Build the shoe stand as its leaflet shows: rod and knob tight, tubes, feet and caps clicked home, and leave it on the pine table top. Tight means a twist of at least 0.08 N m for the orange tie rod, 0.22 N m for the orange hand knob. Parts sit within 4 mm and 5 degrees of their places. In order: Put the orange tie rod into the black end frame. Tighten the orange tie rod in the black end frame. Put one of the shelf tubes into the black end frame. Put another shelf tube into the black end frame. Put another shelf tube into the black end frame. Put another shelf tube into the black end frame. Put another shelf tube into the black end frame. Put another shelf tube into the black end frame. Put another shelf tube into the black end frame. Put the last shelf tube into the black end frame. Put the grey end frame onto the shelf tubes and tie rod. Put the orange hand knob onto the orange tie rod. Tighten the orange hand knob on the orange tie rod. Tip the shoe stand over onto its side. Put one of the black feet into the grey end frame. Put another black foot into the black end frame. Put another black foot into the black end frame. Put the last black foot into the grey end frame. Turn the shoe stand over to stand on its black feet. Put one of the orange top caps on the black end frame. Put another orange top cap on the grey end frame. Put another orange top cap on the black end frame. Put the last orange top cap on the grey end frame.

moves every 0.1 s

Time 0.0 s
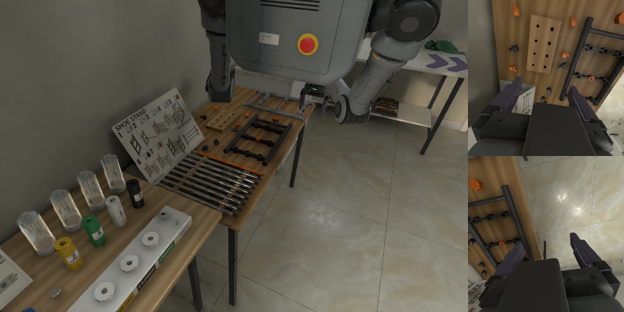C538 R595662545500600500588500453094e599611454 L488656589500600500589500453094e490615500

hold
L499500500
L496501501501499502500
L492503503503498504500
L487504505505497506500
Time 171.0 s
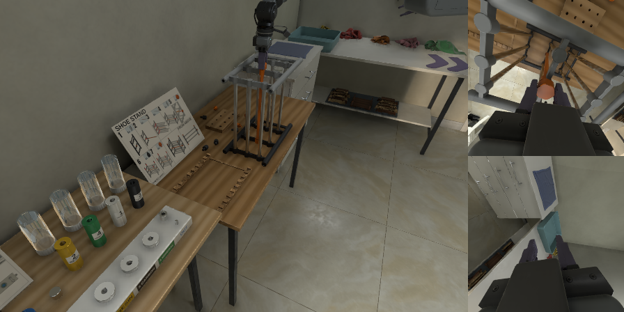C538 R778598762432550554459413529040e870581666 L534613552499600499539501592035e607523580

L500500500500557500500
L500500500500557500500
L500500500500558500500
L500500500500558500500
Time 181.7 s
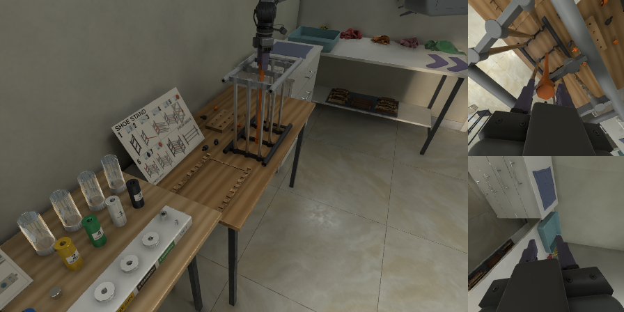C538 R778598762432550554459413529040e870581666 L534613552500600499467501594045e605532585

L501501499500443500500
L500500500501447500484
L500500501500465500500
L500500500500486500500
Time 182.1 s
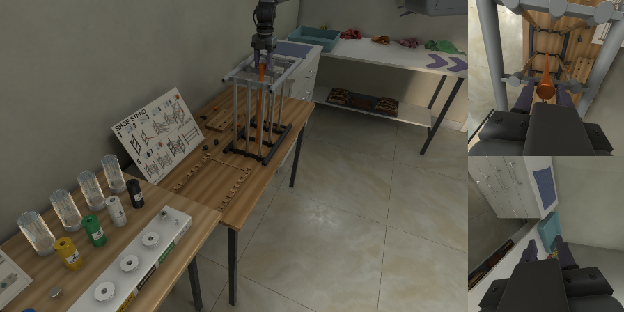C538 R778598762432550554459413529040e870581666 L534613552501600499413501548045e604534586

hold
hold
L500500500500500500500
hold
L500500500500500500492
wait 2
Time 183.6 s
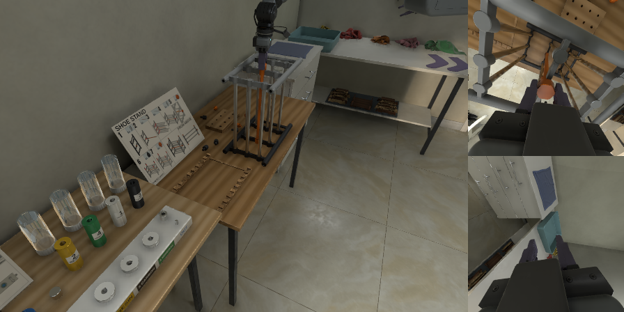C538 R778598762432550554459413529040e870581666 L534614552499600500537501593035e607524580

L500500500499558500500
L500500500499558500500
L500500499499557500500
L500500499499557500500
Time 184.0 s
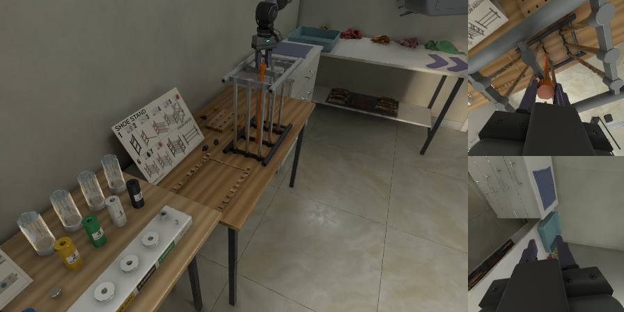C538 R778598762432550554459413529040e870581666 L534614552499600500596501529035e608518580

L500500500500558500500
L500500500500557500500
L500500500500557500500
L500500500500558500500
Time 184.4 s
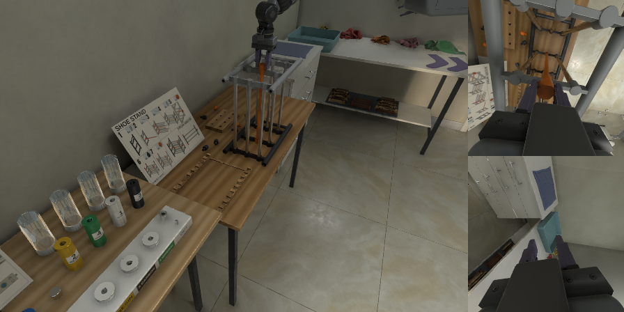C538 R778598762432550554459413529040e870581666 L534614552500600500583501445035e608516582

L500500500500558500500
L500500499500557500500
L500500499500557500500
L500500500499558500500
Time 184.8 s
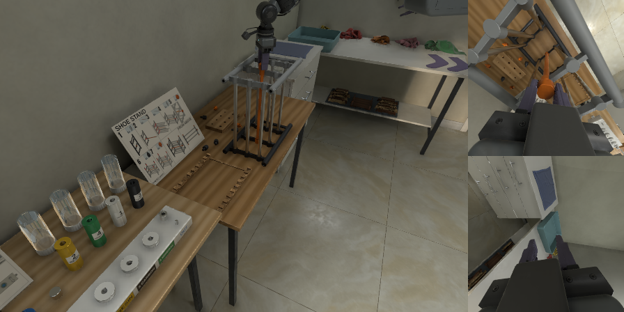C538 R778598762432550554459413529040e870581666 L534614552500600501521501402035e606516584

L500500500499558500500
L500500499500557500500e499504501
L500500499500557500500e500501500
L500500499499557500510e499500502
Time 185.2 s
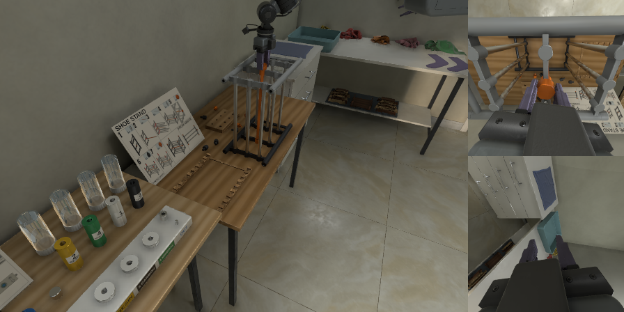C538 R778599762432550554459413529040e870581666 L534614552500600500429500430035e606518585

L500500499499558500500e499500502
L499500500500554500500e500500500
L500500500500532500500
L500500500500505500500
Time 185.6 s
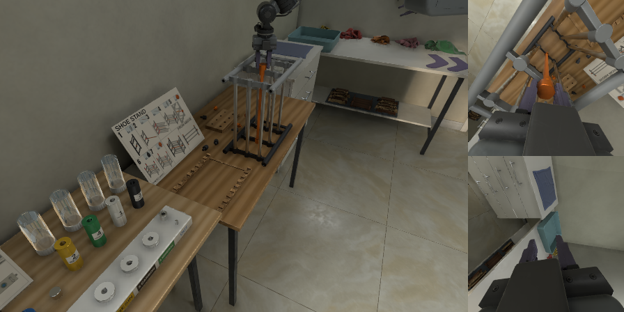C538 R778598762432550554459413529040e869581666 L534614552500600500400500494035e606518585

L500500500500476500500
L500500500500455500500
L500500500500447500500
L500500500500446500500
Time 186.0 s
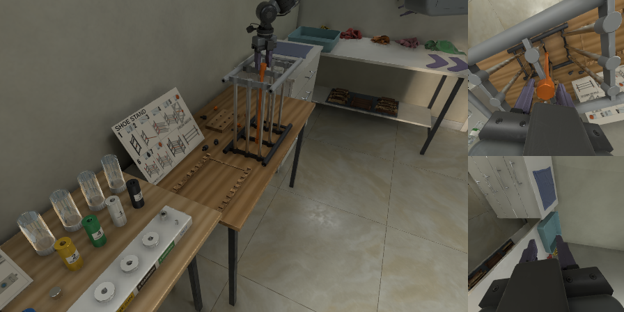C538 R778598762432550554459413529040e869581666 L534614551500600500419500442045e606516584

L500500501500446500500
L500500500500446500500
L500500500499447500500
L500500500499447500500
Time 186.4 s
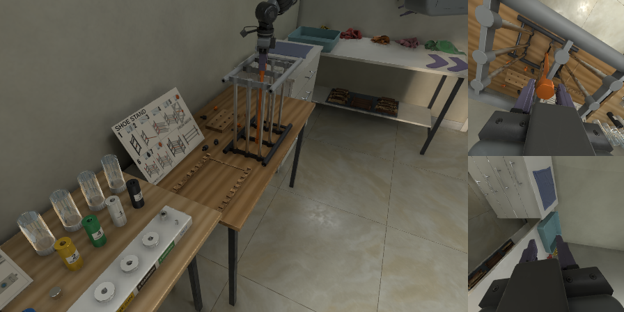C538 R778599762432550554459413529040e869581666 L534614552500600500489500401045e607516582

L500500501500446500500
L500500500500446500500
L499500500500446500500
L499500500500446500500
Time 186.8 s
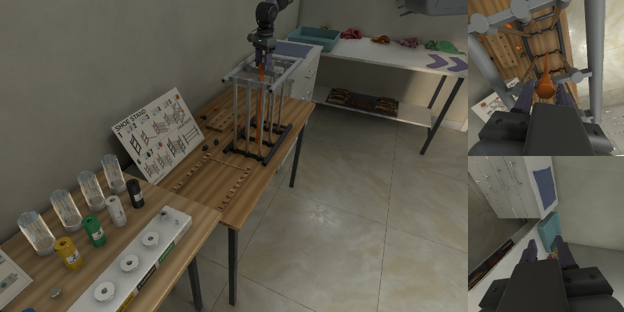C538 R778598762432550554459413529040e869581666 L534614552500600501566501425045e608519580

L500500500499447500500
L500500500499447500500
L500500500500446500500e497517503
L500500500500446500500
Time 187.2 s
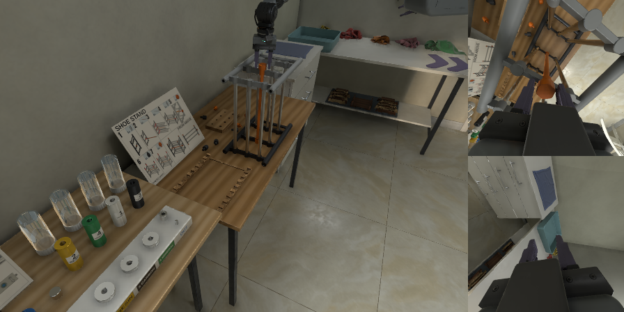C538 R778599762432550554459413529040e870581666 L534614552499600500600501498045e607524580

L500500500500447500500
L499500500500447500500
L500500499500446500500
L500500500500446500500
